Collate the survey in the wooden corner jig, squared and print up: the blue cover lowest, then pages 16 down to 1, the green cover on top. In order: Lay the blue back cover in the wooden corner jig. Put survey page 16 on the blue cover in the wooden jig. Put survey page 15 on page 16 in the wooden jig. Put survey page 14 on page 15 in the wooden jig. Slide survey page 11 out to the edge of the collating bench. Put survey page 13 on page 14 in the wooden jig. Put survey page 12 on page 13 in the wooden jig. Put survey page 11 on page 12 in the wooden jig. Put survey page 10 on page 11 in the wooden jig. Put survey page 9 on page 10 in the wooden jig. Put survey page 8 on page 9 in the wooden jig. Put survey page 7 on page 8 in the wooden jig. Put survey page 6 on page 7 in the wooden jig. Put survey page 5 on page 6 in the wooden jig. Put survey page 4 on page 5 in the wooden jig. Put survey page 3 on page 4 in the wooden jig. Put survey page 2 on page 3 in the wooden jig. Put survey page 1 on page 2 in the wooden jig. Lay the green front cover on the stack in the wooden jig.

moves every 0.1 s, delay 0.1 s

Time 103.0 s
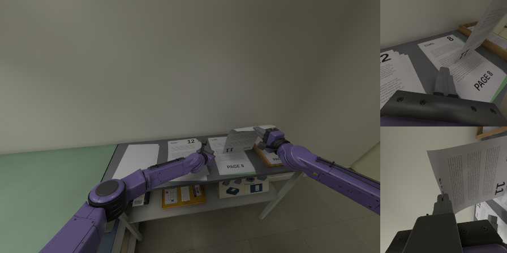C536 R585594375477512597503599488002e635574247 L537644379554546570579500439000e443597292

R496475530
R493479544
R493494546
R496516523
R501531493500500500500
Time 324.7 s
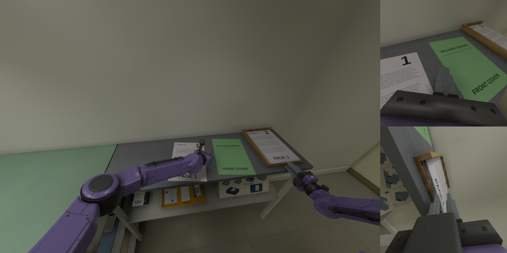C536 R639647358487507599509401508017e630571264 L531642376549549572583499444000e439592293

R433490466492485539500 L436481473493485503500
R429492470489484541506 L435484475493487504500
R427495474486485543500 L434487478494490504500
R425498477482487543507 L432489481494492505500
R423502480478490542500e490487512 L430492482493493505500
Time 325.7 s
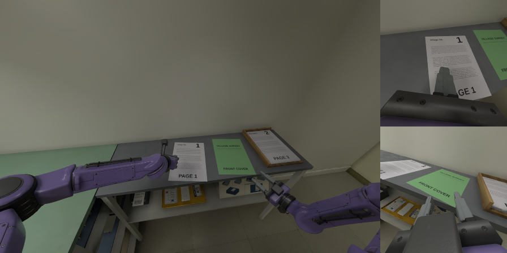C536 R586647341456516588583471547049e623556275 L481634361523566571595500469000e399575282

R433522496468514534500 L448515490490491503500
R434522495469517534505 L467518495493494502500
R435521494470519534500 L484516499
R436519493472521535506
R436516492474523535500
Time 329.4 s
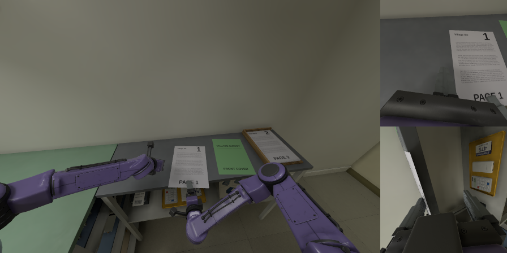C536 R502667334488545589506590456091e577598308 L464640358515574566597500478000e391573275

R500493499505503500500e493501501
R499484502511505501495
R499477504517507502500
R498474505520508502462
R498477505521509501500
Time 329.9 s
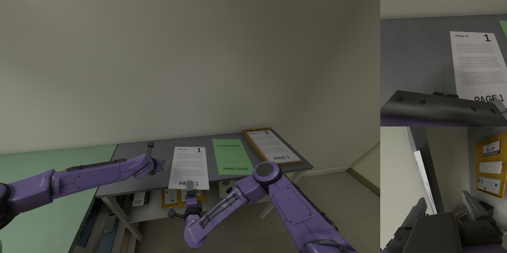C536 R502663333492534594503594466071e572598308 L464640358515574565597501478000e391573275

R498481505521508501500
R499488504515506500500
R500493502509504500500
hold
R500499500502501500460
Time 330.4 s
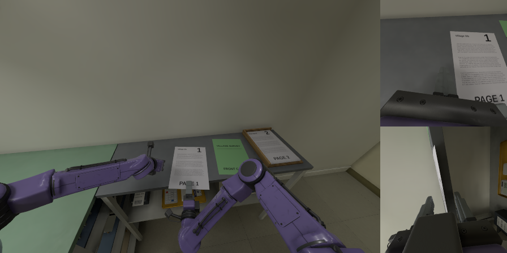C536 R502657335500513599500599487050e559595310 L464640358515574565597500478000e392573275

R500500500501500500460
R500500500500500500460
hold
hold
hold
R500477503501500500500
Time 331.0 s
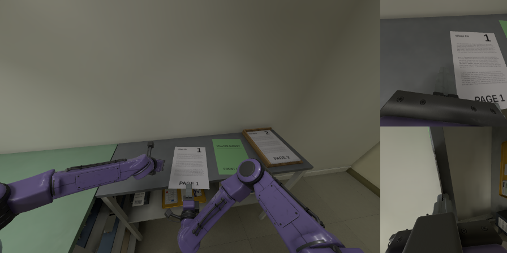C536 R502657335500512599500599488002e558595310 L464640358515574565597500478000e392573275

R500455508e513470507
R500438515502499500500e523460508
R501432521e530462505
R502431527502498500500
R502431530
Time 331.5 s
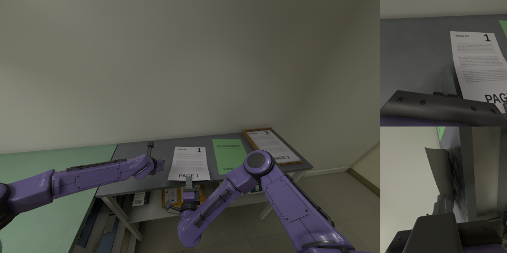C536 R502642339500512599501599488002e564585312 L464640358515574565597500478000e392574275

R503432532501497501500
R504432532501497501500
R505433532502496500500e543476491
R507433533503495500500e540479488
R510433533504495500500e542483486
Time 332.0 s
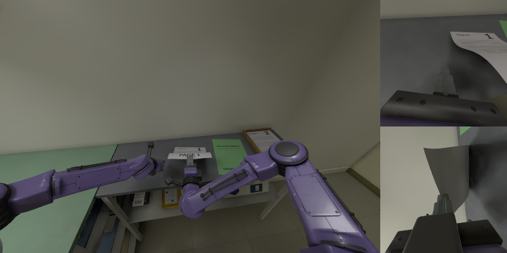C536 R503616351497511599501599489002e579574310 L464640358515574565597500478000e392574275

R515435533504494501500e545486482
R526441532505493501500e552491476
R538449530506492501500e560496468
R551461527506492501500e565503460
R560472524506492501500
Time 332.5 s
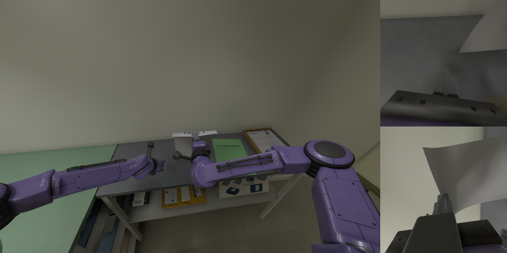C536 R510592364489505599501600495002e598568303 L465640358515574565597500478000e392574275

R566483521506492501500
R569489519506493501500
R570494517505494501500
R570496517505495501500
R571497517505496501500
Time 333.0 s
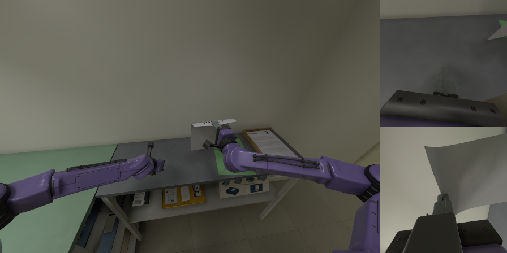C536 R535584372479497598499600503002e621572283 L464640358515574565597500478000e391573275

R572498517505498501500
R572500517504499501500
R573501517504500501500
R573502518504501501500
R573502519504502500500
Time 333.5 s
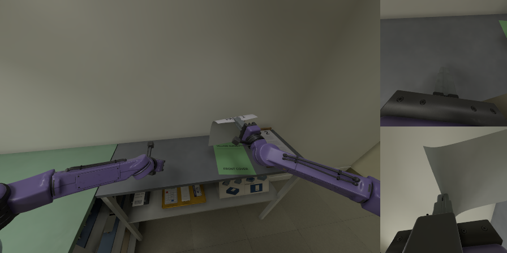C536 R562583379476491597498600509002e631576264 L464640358515574565597500478000e391574275

R573502520504503500500
R572502522503504500500
R572502524503504501500
R571501526503505501500
R570501528503505501500
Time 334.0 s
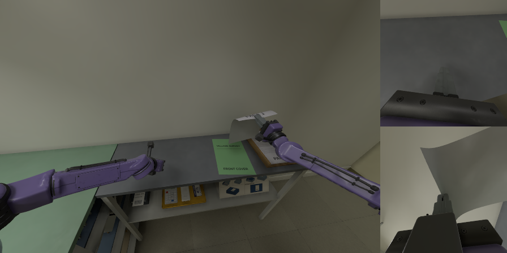C536 R591583387479486597498599514002e633578257 L464640358515574566597500478000e391574275

R569501529502506501500
R569501531502506501500
R569501532502506500500
R569499532502505500500
R567500530e487498533
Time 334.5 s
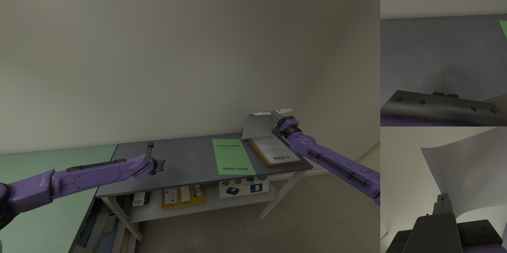C536 R618584399486482597498598518002e632577263 L464640358515574566597501478000e391573275

R559509520498501500500e489499527
R549520506496499500500e492502517
R535531484494498500500e503504494
R523538464493498500500
R514542449492498499500
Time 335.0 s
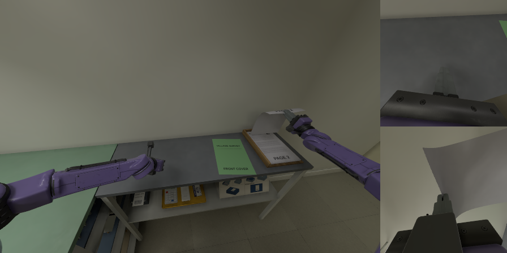C536 R640588405487484598499599516002e628577271 L464640358515574565597500478000e391573275

R510544442492498499500
R507547442492498499500
R506550444492498499500
R505555449492498499500
R504559453493499499500
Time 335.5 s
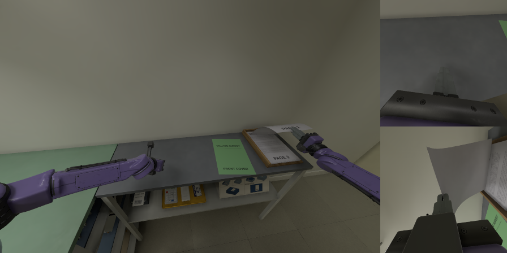C536 R645606384486495599499600505002e634580253 L464640358515574565597500478000e391573275

R504563458493499499500
R504565461494499499500
R504567465495499499500
R504566469495500499500
R503556476
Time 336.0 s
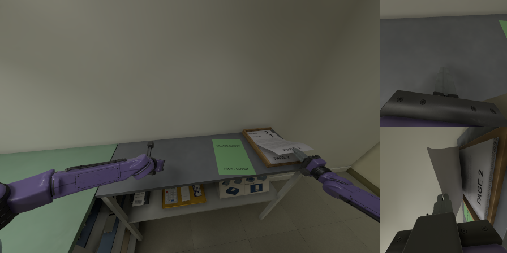C536 R646630368484504599501600496002e635582246 L464640358515574565597500478000e391573275

R502543483
R502526490
hold
hold
R500502499
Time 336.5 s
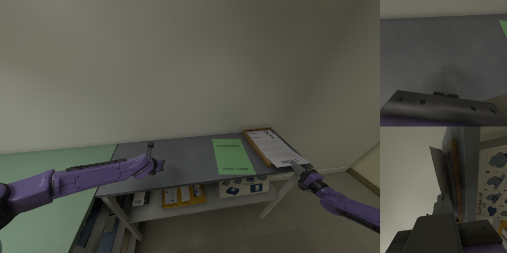C536 R647646361485507599501600493002e634582252 L464640358515574565597501478000e391573275

hold
hold
hold
R497500510
R494500520
R492500528
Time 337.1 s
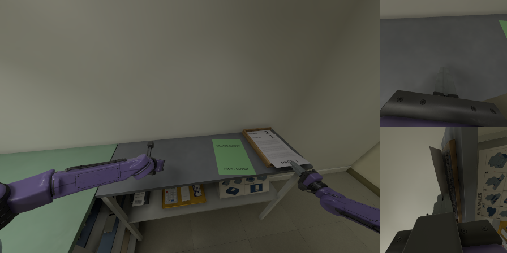C536 R647646362485507599501600493002e634583253 L464640358515574566597501478000e391573275

R491500531
R491500526
R492500519500500500500
R494500512
R496500508
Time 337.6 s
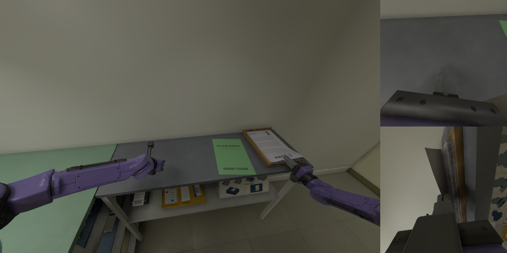C536 R644646372485507599501600493002e632582262 L464640358515574565597501478000e391573275

R498500505
R501500503500500500511
hold
hold
hold
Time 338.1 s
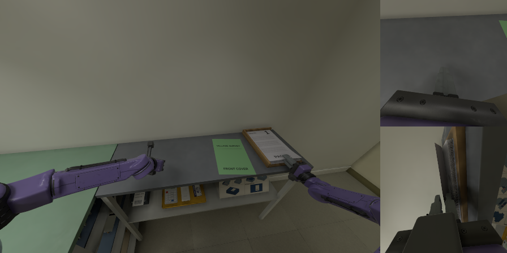C536 R644647374484507599501600493013e631583265 L464640358515574565597500478000e391573275

R500500499
R500500496
R501500493
R501500490
R502500488
R501500488
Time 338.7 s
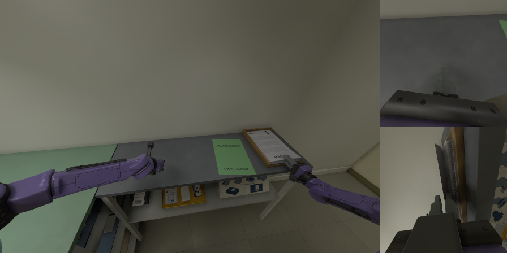C536 R644647372484507599501600493013e631583263 L464640358515574565597500478000e391573275

R501500487
R502499482
R503499478
R503499481
R502499488
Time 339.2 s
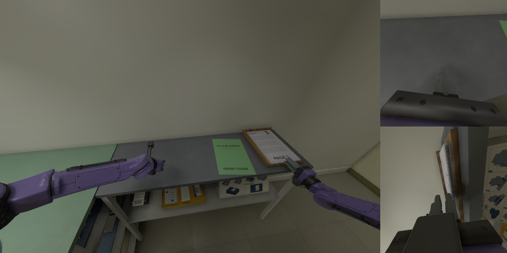C536 R645647366485507599501600493013e633582257 L464640358515574565597500478000e391573275

hold
hold
hold
hold
R491499482499502500500e505498475
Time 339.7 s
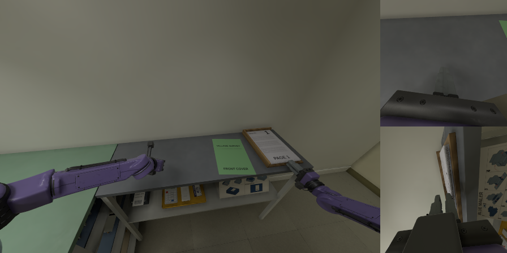C536 R645647363484507599501600493013e634582254 L464640358515574565597500478000e391573275

R481499466498504500506
R466499457497507500500
R453498458497508500511
R442499464495508501500
R436503468492506502512
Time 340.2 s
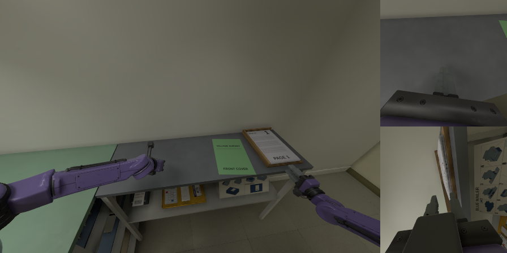C536 R637647353491509599500600491030e635583239 L464640358515574566597501478000e391574275

R433508471488501504500
R432512473485497505514
R431517477483494505500
R430520481483493503513
R430523487485493500500
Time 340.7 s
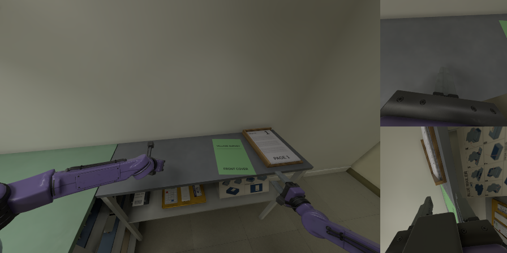C536 R612650341493524597496597476056e634583226 L464640358515574565597501478000e391574275

R430525492486494496512
R432527499488495494500
R434527507490496492509
R442524522492497493500
R450519535495498495503
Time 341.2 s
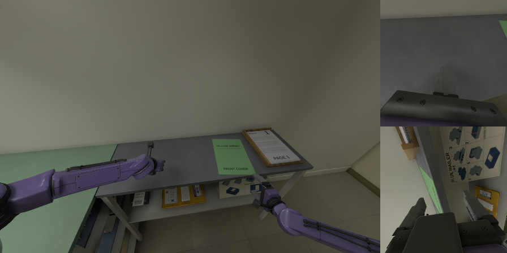C536 R586659339488541590501591459090e635582243 L464640358515574566597501478000e391573275

R463513539497499497500
R475508534
R486503522
hold
hold
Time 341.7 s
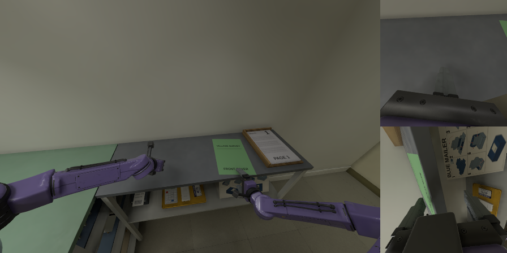C536 R572665351488545588506589455093e629583268 L464640358515574565598500478000e392573275

R499500501
hold
hold
R500504500
R500508499
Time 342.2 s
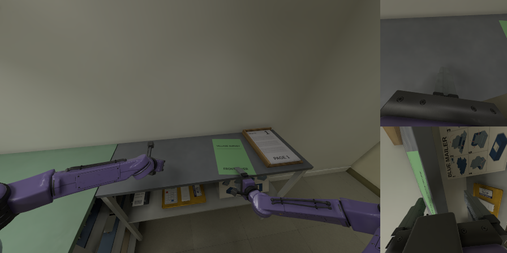C536 R571665353488546588506589455093e629583270 L464640358515574565597500478000e391573275

R501511499
R500511500
R500507500
R500503499
R502502492
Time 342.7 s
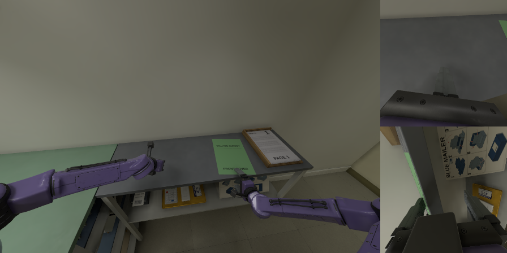C536 R571668353488545588506589455093e628584272 L464640358515574566597501478000e391574275

R503502485
R504502477
R504502472
R504502473
R503502477
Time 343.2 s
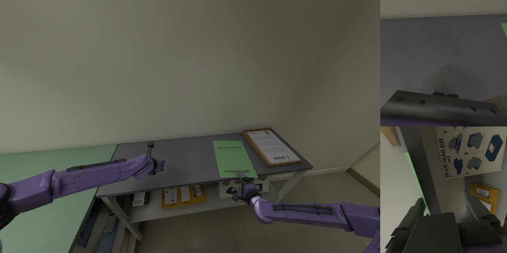C536 R572668348488545589506589456093e629584269 L464640358515574565597500478000e392574275

hold
R501501493500500500500
R500493500505502500500
R500484503511505501492
R499476505517507502500
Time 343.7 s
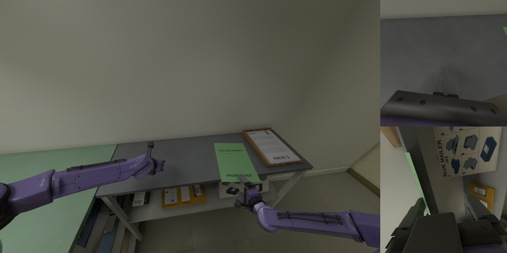C536 R572667342488544589506590457093e631584265 L464640358515574565597500478000e392574275

R498473505520508502463e493508514
R498475505522508502500e490511519
R498480505521508501500
R499487503516506501500
hold
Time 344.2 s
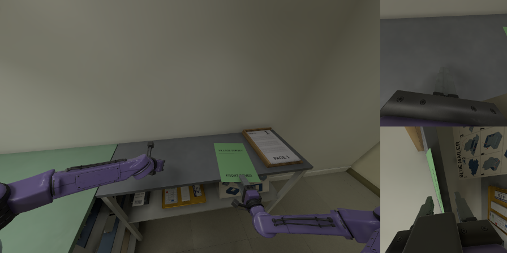C536 R572658344497520598501598480051e628587270 L464640358515574566597501478000e391573275

hold
R500498500502500500460
R500499500501500500460
R500500500500500500461
hold
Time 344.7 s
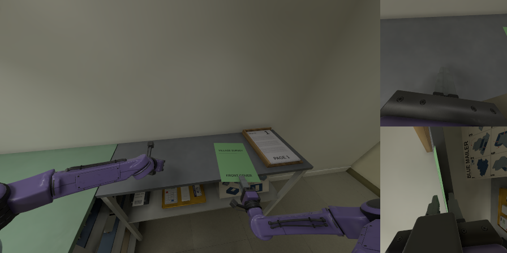C536 R572657344499512599500599488011e626588273 L464640358515574566597501478000e391573275

hold
hold
R500478504501500500500
R500456508
R500439516502500500500
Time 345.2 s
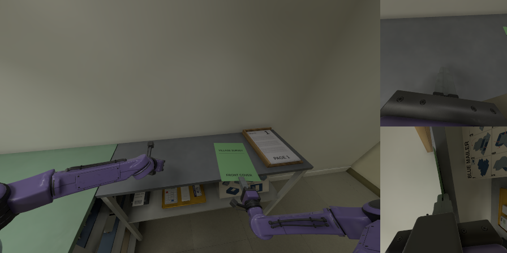C536 R572654345500512599500599488002e627588273 L464640358515574565597500478000e391573275

R500433522
R500433528
R501434533
R502435535501500500500
R502435536
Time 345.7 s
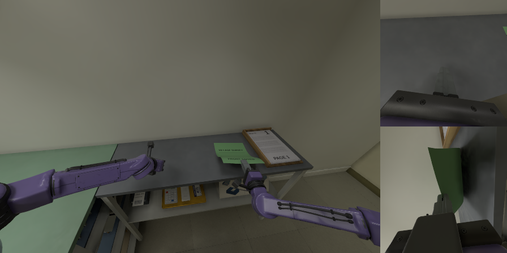C536 R572629355500511599500599489002e632582261 L464640358515574565597500478000e391573275

R503435536
R504435536502500500500
R506435536
R509436536503500500500
R515437533503500500500
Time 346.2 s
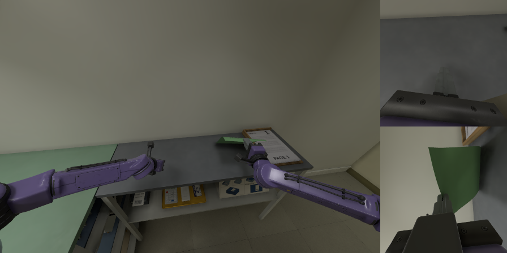C536 R574604369500509600500600491002e633579259 L464640358515574566597501478000e391573275

R525440528504500500500
R540450518506500500500
R553463510508500500500
R562477512509500500500
R564488521510499501500
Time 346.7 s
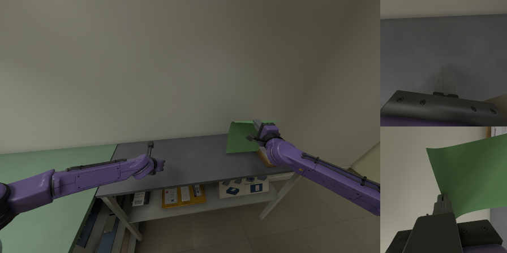C536 R587585378500503600501600497002e634578255 L464640358515574565597500478000e392573275

R561495533510498500500
R557501542510498500500
R554503547509498500500
R553504548508498500500
R555503546506498500500
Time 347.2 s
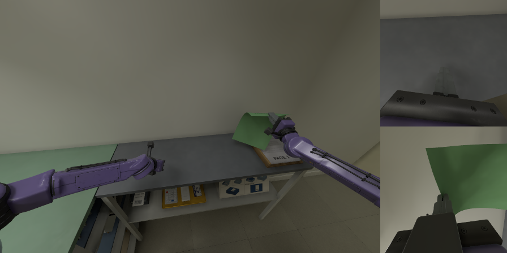C536 R610583392498489599500599511002e634578256 L464640358515574565597500478000e391573275

R557502543503498500500e487492538 Le500500501
R559501541501497500500
R559502536500496500500
R552512521498494500500
R542524503495493500500
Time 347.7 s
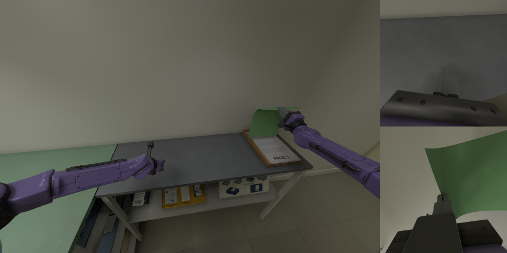C536 R633583408494485599500599515002e629574270 L464640358515574566597501478000e391573275

R529535479494494499500
R519540460493495499500
R512543447493497499500
R508544443493497500500
R506547444494497500500
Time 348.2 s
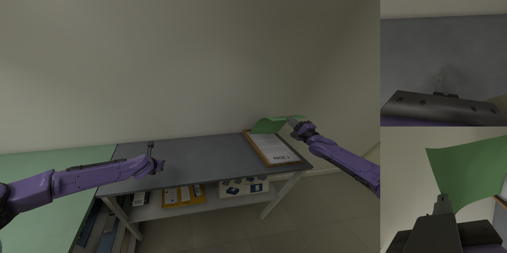C536 R643597398488493599500600507002e630576267 L464640358515574565597500478000e391573275

R505551447494497499500
R504555451494498499500
R504558454494498499500e505509471
R504561458494499499500
R504564462495499499500
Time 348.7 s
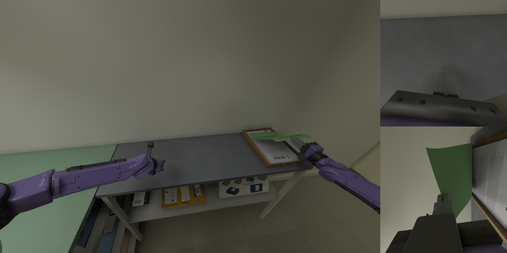C536 R646617378486501599500600499002e635582250 L464640358515574565597500478000e391573275

R503566466495499499500
R503566470
R503556476
R503543483
R503525490
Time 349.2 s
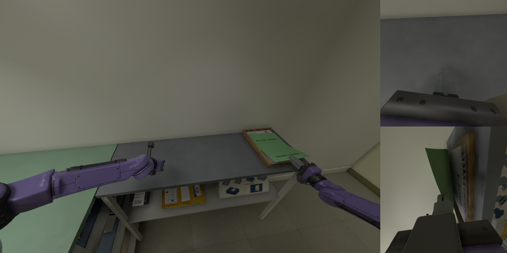C536 R647642366485506599501600494002e634583251 L464640358515574565597501478000e391573275

hold
hold
hold
hold
hold
R497501507499500500500
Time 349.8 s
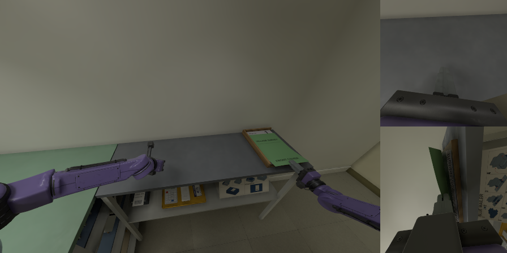C536 R647646364485507599501600494002e634582256 L464640358515574565597501478000e391573275

R494501514
R492501519
R492501521
R492500518500500500500
R492500515
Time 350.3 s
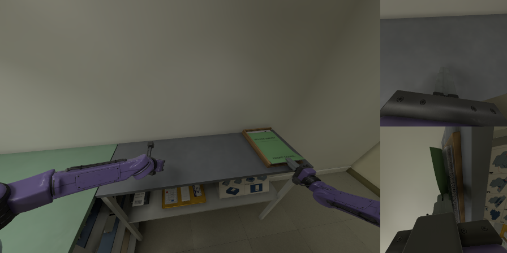C536 R645647370485507599501600493002e632582261 L464640358515574565597501478000e391573275

R494499511
R496500508
R499500505
R500500503500500500511
R501500501
